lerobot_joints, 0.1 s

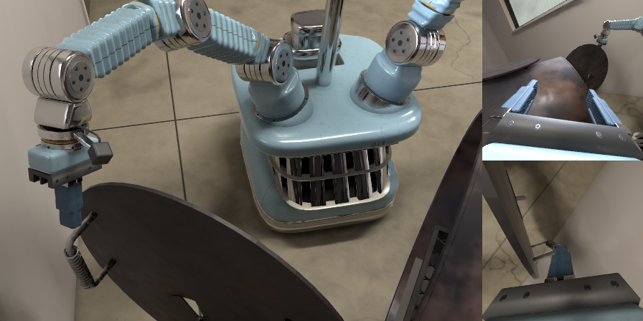R joints 41 28 19 42 -20 74 97, 559 -621 677, 44 -14 -88, 67 -61 43, 0. L joints 13 -7 -12 112 71 76 44, 461 245 769, 53 -85 -7, -79 -46 -40, 94. Torso joints 112. Camera 1015 -435 1283, -65 12 -75, 18 98 0
{"right_j1.pos": 40.9, "right_j2.pos": 27.7, "right_j3.pos": 18.7, "right_j4.pos": 42.0, "right_j5.pos": -20.2, "right_j6.pos": 74.2, "right_j7.pos": 96.8, "right_grip.pos": 0, "left_j1.pos": 13.1, "left_j2.pos": -6.6, "left_j3.pos": -11.7, "left_j4.pos": 111.5, "left_j5.pos": 70.7, "left_j6.pos": 75.7, "left_j7.pos": 44.2, "left_grip.pos": 100, "t1.pos": 112.5}

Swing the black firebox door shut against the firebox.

{"right_j1.pos": 40.3, "right_j2.pos": 27.5, "right_j3.pos": 18.0, "right_j4.pos": 43.9, "right_j5.pos": -21.5, "right_j6.pos": 73.0, "right_j7.pos": 96.7, "right_grip.pos": 0, "left_j1.pos": 13.1, "left_j2.pos": -6.5, "left_j3.pos": -11.7, "left_j4.pos": 111.5, "left_j5.pos": 70.8, "left_j6.pos": 75.7, "left_j7.pos": 44.2, "left_grip.pos": 100, "t1.pos": 112.5}
